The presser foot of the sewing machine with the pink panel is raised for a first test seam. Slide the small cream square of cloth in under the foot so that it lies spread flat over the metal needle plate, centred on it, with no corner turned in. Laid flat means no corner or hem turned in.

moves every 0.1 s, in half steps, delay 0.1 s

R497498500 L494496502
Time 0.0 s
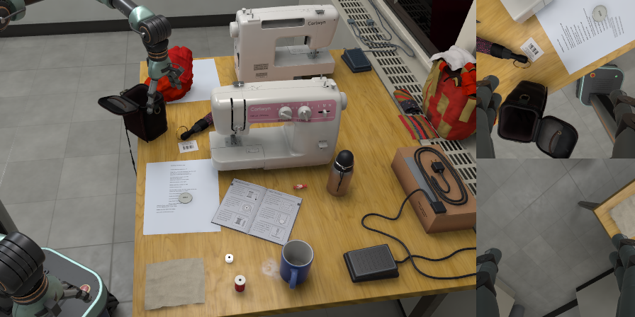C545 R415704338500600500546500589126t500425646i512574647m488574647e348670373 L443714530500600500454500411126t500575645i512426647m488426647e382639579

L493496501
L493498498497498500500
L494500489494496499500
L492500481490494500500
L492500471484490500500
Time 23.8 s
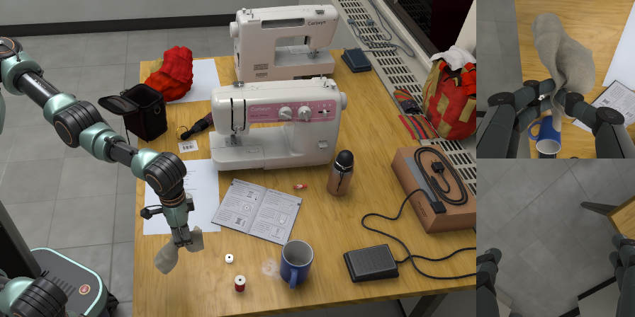C545 R415737338500600500546500589126t500425646i512574647m488574647e348705372 L469729408511599498487504599000t500507644i512492645m488493646e400680460

R498454501e503450497 L495454504e503446500
R497456503e502452499 L495456504e503448500
R497454503e502452499 L494454505e503448500
R497456503e502450499 L494456505e503448500
R497452503e503448497 L494452505e503444500
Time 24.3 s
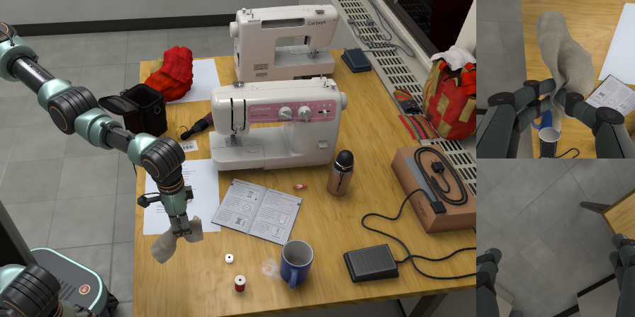C545 R415726338500600500546500589126t500425646i512574647m488574647e348693372 L469718408511599498487504599000t500507644i512492645m488493646e400669460

R497450503e503448497 L494450505e503444500
R498450501e503448497 L495450507e503442500
R498454501e503450497 L495456507e503446500
R497454503e503450497 L495454504e503446500
R497454503e503450497 L495452504e503446500
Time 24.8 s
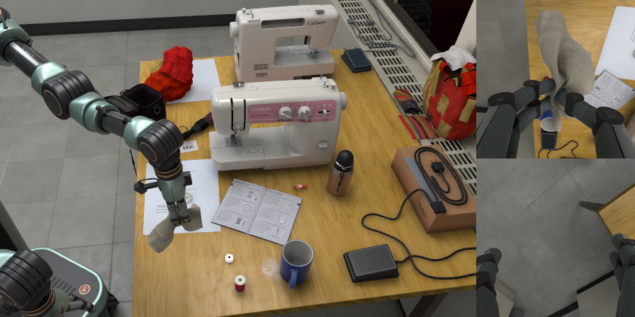C545 R415714338500600500546500589126t500425646i512574647m488574647e348681372 L469706408511599498487504599000t500507644i512492645m488493646e400657460

R497454503e503450497 L494452505e503446500
R497456503e502450499 L494456505e503446500
R497462503e502452499 L494464505e503448500
R497470503e502460499 L494472505e503456500
R497478503e502472499 L494478505e503468500
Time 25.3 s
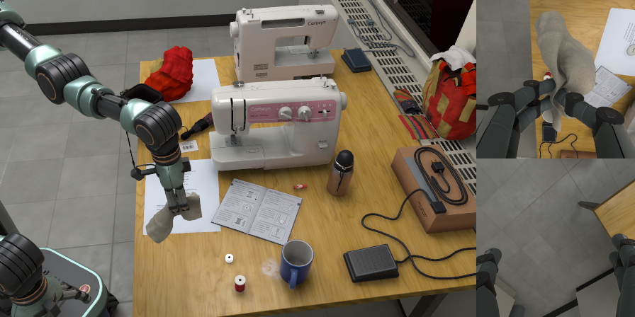C545 R415703338500600500546500589126t500425646i512574647m488574647e348670373 L469695408511599498487504599000t500507644i512492645m488493646e400645460

R497488503
hold
hold
hold
L494494505
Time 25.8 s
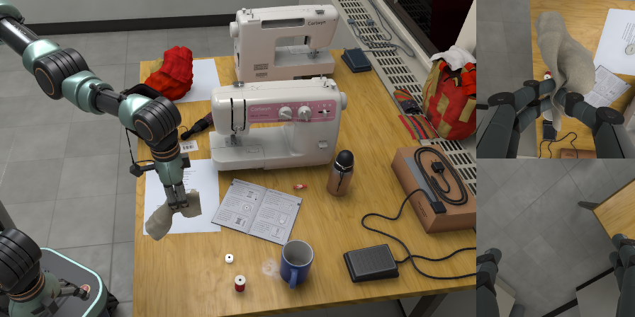C545 R415700338500600500546500589126t500425646i512574647m488574647e348667373 L469693408511599498487504599000t500507644i512492645m488493646e400643460

hold
hold
hold
L495498507
L495502517
L496510529499500496500
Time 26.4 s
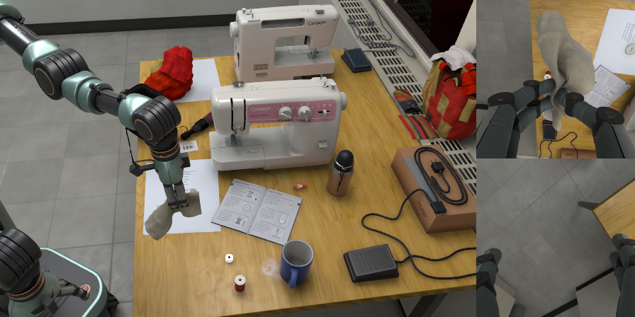C545 R415700338500600500546500589126t500425646i512574647m488574647e348667373 L469693408511599498487504599000t500507644i512492645m488493646e400643460

L497522547498498494500
R498496504 L498532561498496491500
L499538578497496490500
L500544588496496488500
L501548592497496487500t500495498i500503499m500505498
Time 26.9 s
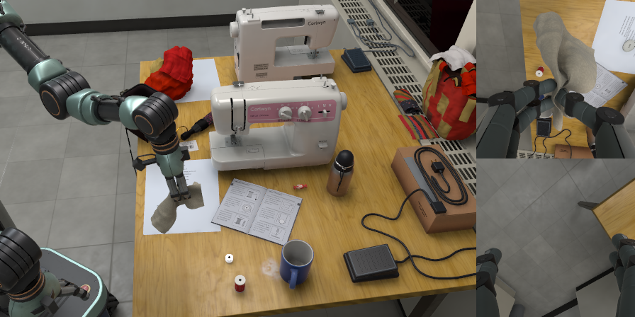C545 R415700338500600500546500589126t500425646i512574647m488574647e348667373 L469700420517598496485507599000t500507644i512492645m488493646e395665466

L500550595499496486500t500496498m500504498
L500550595497496487500
L501548592496496485500
L502552597496494485500
L502550594497496487500
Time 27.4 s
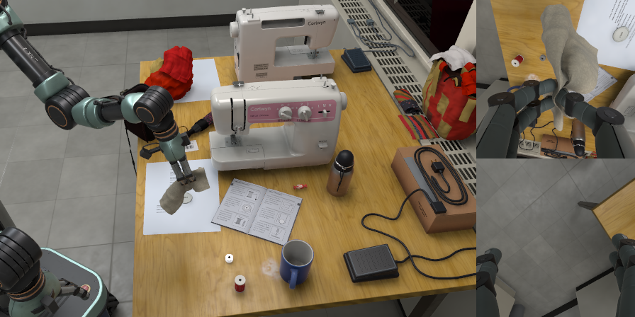C545 R415700338500600500546500589126t500425646i512574647m488574647e348667373 L470713444530595493483512598000t500507644i512492645m488493646e387687483

L502550594497496487500
L501550592497496487500
L499552594496494485500t500496499
L501550592496496485500
L499550594496496485500
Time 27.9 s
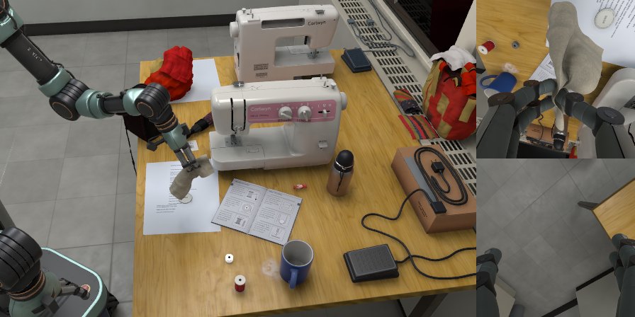C545 R415700338500600500546500589126t500425646i512574647m488574647e348667373 L471727469541591492480518596000t500507644i512492645m488493646e379698508

L501546592497496487500
L504542590498496488500
R497498500 L507536585498496491500
L508530579498498494500
L508526576499500496500
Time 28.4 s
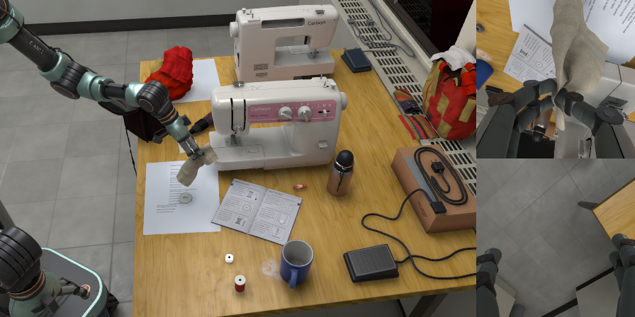C545 R415700338500600500546500589126t500425646i512574647m488574647e348667373 L473739492551585491479522595000t500507644i512492646m488493646e372699533

L508520573499500496500
L508518566
L506512552500498497500
L504508536
L500502518500500497500
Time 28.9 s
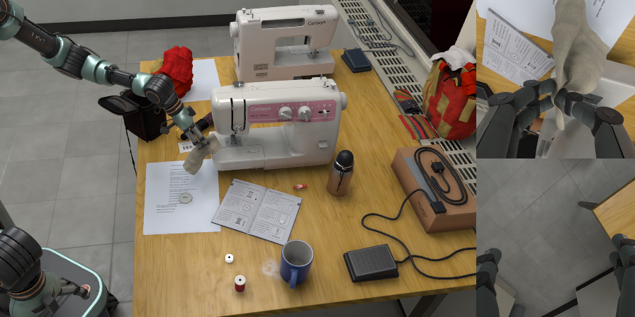C545 R415700338500600500546500589126t500425646i512574647m488574647e348667373 L475745510554584491479524595000t500507644i512492646m488493646e371692548

L496500508
hold
hold
hold
hold
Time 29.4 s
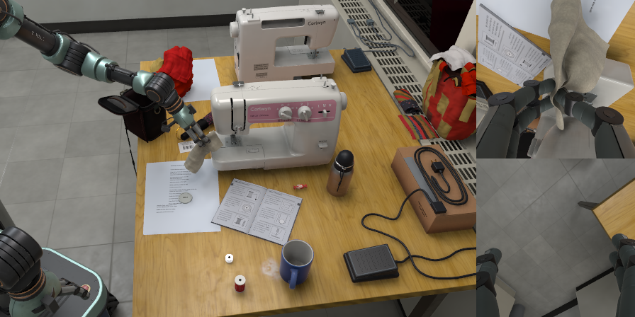C545 R415700338500600500546500589126t500425646i512574647m488574647e348667373 L476745513555583491480524595000t500507644i512492646m488493646e370691550

L499498496
hold
L499496496
hold
hold
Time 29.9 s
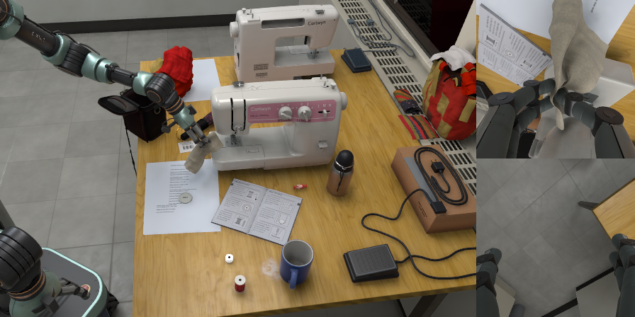C545 R415700338500600500546500589126t500425646i512574647m488574647e348667373 L476745512555583491479524595000t500507644i512492646m488493646e371692549

hold
hold
hold
hold
hold
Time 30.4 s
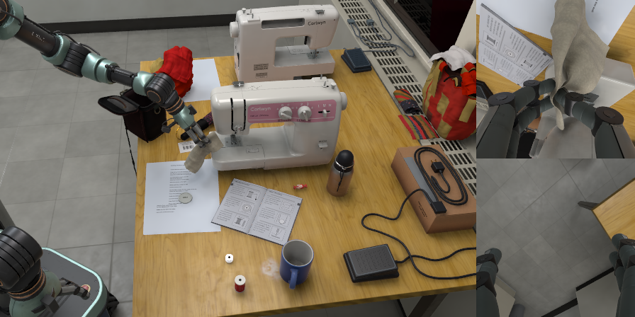C545 R415700338500600500546500589126t500425646i512574647m488574647e348667373 L476745512555583491479524595000t500507644i512492646m488493646e371692549

hold
hold
L507502512506500501500
L516508523511500504500
L520514530512502505500
L518516534511502504500
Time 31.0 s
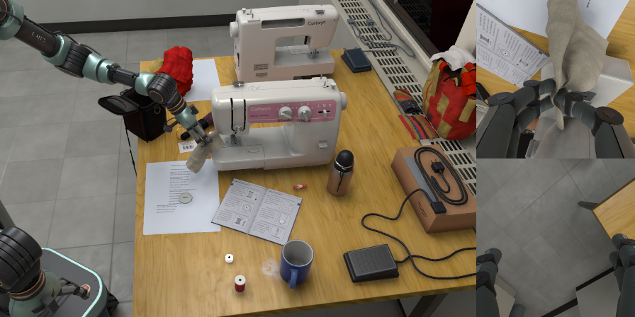C545 R415700338500600500546500589126t500425646i512574647m488574647e348667373 L478746515554584494479520596000t500507644i512492646m488493646e372692548

L512518537507500502500
L506518536503500503500
L504518533501500504500
L503518526499500506500
L506520511499502508500
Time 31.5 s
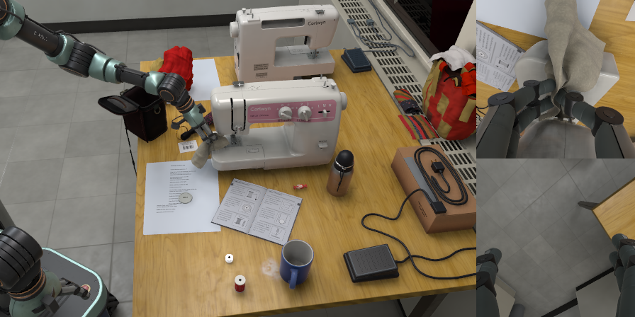C545 R415700338500600500546500589126t500425646i512574647m488574647e348667373 L481752524550586498480514597000t500507644i512492646m488493646e376690547

L507520496502502512500
L506520492501502514500
L503518497501502514500
L500512500499502511500
L500506500499500508500
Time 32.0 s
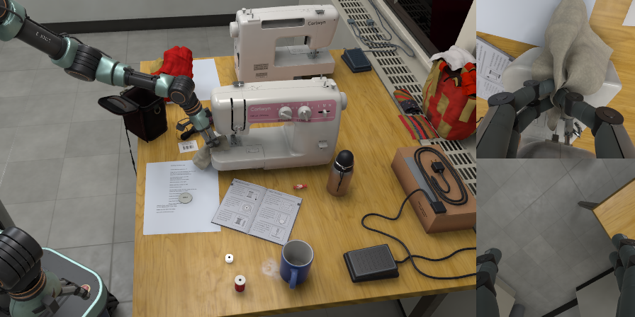C545 R416700338500600500546500589126t500425646i512574647m488574647e348667373 L483758525541591497480512597000t500507644i512492646m488493646e382690540

L497504500501500504500
Lt500494498i500504499m500506498
Lt500493497i500505499m500507498
Lt500492496i500506498m500508497
Lt500490495i500508497m500510496
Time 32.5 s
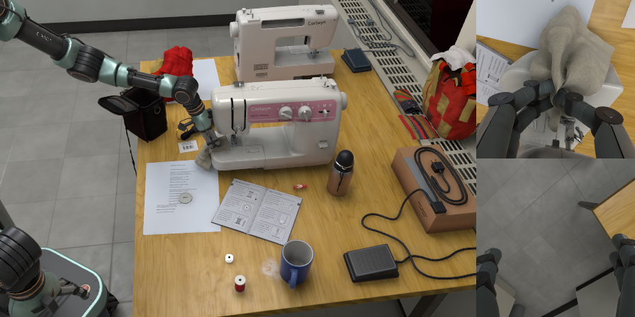C545 R415700338500600500546500589126t500425646i512574647m488574647e348667373 L484759525537593497480511597000t500507644i512493645m488493646e384689538

Lt500488494i500509496m500511495
hold
hold
hold
hold
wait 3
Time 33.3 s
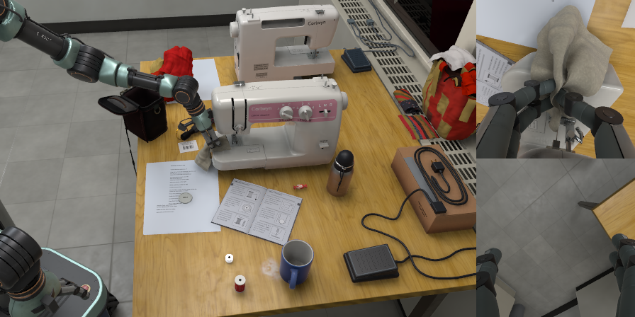C545 R415700338500600500546500589126t500425646i512574647m488574647e348667373 L484759525537593497480511597000t500507644i512493645m488493646e384689538

hold
hold
hold
hold
hold
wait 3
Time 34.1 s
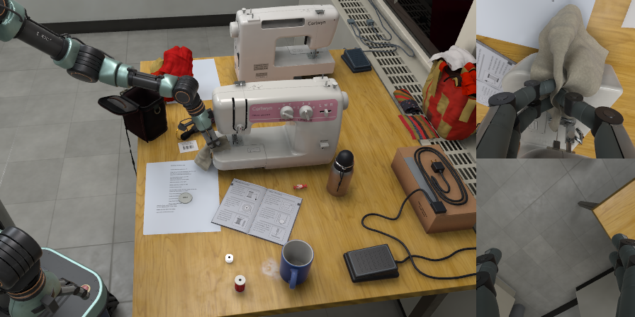C545 R415700338500600500546500589126t500425646i512574647m488574647e348667373 L484759525537593497480511597000t500507644i512493645m488493646e384689538

hold
L496502501
hold
hold
hold
hold
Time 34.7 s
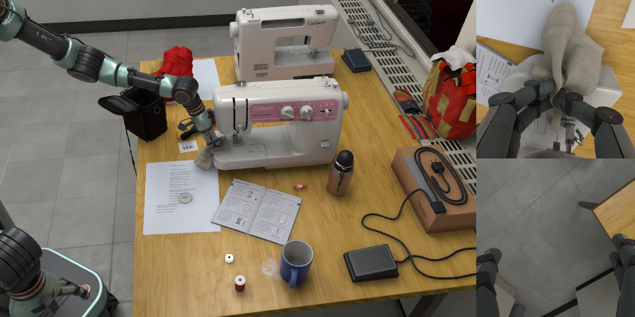C545 R415700338500600500546500589126t500425646i512574647m488574647e348667373 L484759525537593497480511597000t500507644i512493645m488493646e384689538

L495502504504500502500
L497502505507500502500t500494496i500504498m500505497
L497502505t500508500i500491501m500492500
Lt500520501i500481501m500481500
Lt500523502i500479502m500478501
Li500479502m500483501
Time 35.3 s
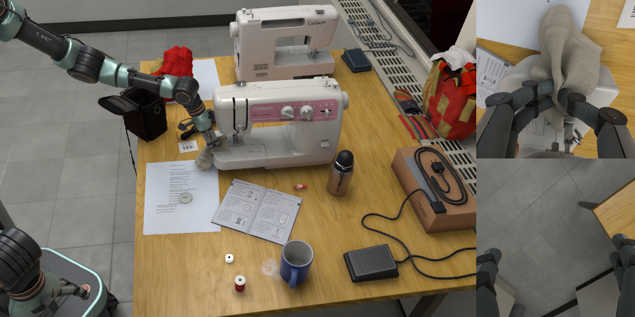C545 R415700338500600500546500589126t500425646i512574647m488574647e348667373 L484759525536593500480508598007t500513644i512489645m488488646e385689538

Lt500514501i500491500m500492500
Lt500511501i500497500
Lt500509501i500501500
Lt500508501
Lt500504501m500501500
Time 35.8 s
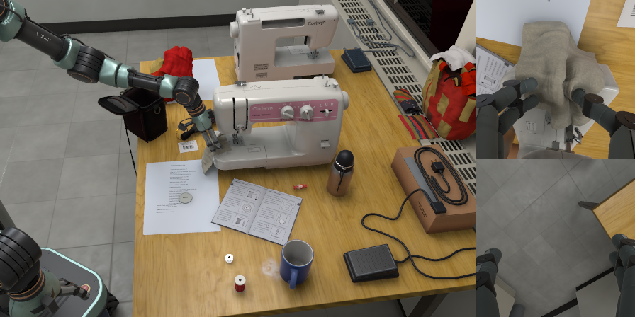C545 R415700338500600500546500589126t500425646i512574647m488574647e348667373 L484759525536593500480508598041t500529645i512471646m488472646e385689538

Lt500497500i500503499m500504499
Lt500491499i500506499m500507499
Lt500488498i500508498m500508498
Lt500501501i500498501m500497501
hold
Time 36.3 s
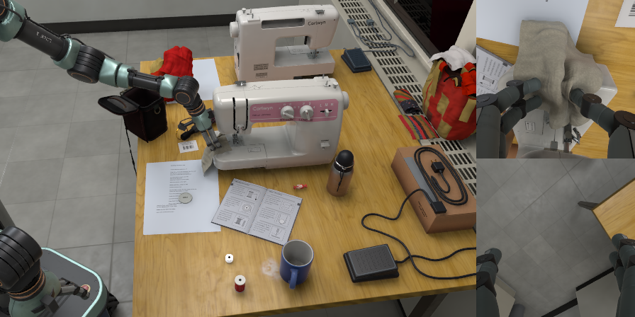C545 R415700338500600500546500589126t500425646i512574647m488574647e348667373 L484759526536593500480508598030t500524644i512476645m488478645e385689538

Lt500509502
Lt500509502
Lt500508502
Lt500508502
Lt500507502
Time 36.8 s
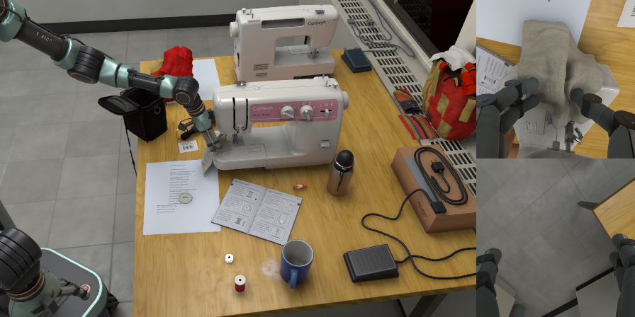C545 R415700338500600500546500589126t500425646i512574647m488574647e348667373 L484759525536593500480508598038t500528645i512472647m488472647e385689537

L495504504503498500500t500515501i500493500m500492500
L494504505506498501500t500525500i500484500m500484500
L494506505506500501500t500536498i500477500m500477500
L495506507t500534496i500480500m500480500
L495504507t500526495
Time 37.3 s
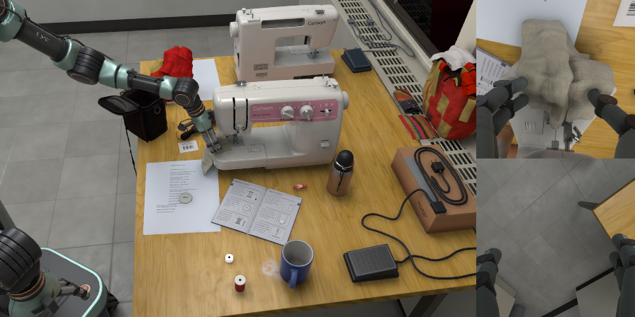C545 R415700338500600500546500589126t500425646i512574647m488574647e348667373 L484759526536593503480504598081t500554645i512456647m488456647e385690537

hold
Lt500492502i500496500
Lt500484504i500497500
L497500500t500484504
Lt500490502
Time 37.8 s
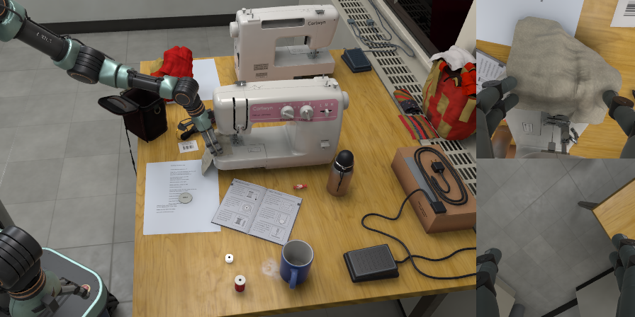C545 R415700338500600500546500589126t500425646i512574647m488574647e348667373 L483759527536593503480504598099t500563644i512446647m488447647e385689537

Lt500489502i500504500m500504500
Lt500484501i500510500m500509500
Lt500477501i500515500m500514500
Lt500481500m500511500
Lt500487500
